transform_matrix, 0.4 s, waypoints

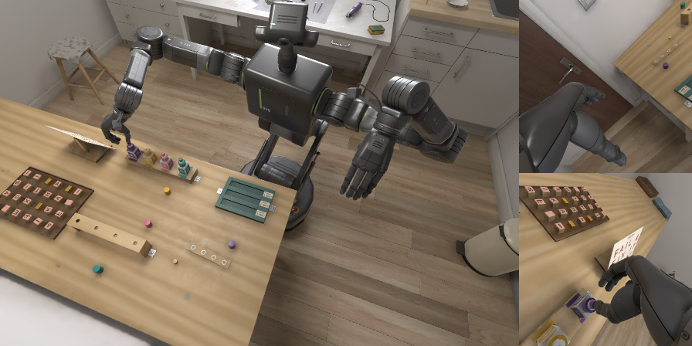R 493 -447 130, -1 3 -100, 50 -87 -3, 23, tips 15 28 124, 24 65 125, 6 66 125, -10 41 66, -21 40 59. L 348 352 335, 0 0 -100, -100 0 0, 96, tips 15 12 123, 21 -106 124, 4 -106 125, -13 -107 122, -28 -104 102. Base. Camera 797 314 901, -48 -26 -84, -50 86 2
right matrix: 0.866 0.500 -0.011 0.493 0.500 -0.865 0.034 -0.447 0.008 -0.035 -0.999 0.130; gripper: 0.023; thumb: 0.015 0.028 0.124; index: 0.024 0.065 0.125; middle: 0.006 0.066 0.125; ring: -0.010 0.041 0.066; little: -0.021 0.040 0.059
left matrix: 0.000 -1.000 0.002 0.348 -1.000 0.000 -0.002 0.352 0.002 -0.002 -1.000 0.335; gripper: 0.096; thumb: 0.015 0.012 0.123; index: 0.021 -0.106 0.124; middle: 0.004 -0.106 0.125; ring: -0.013 -0.107 0.122; little: -0.028 -0.104 0.102
base: 0.000 0.000 0.000

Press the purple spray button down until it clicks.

right matrix: 0.867 0.498 -0.006 0.494 0.498 -0.867 0.019 -0.448 0.005 -0.019 -1.000 0.146; gripper: 0.022
left matrix: 0.000 -1.000 -0.002 0.349 -1.000 0.000 -0.002 0.350 0.002 0.002 -1.000 0.335
base: 0.000 -0.001 0.000
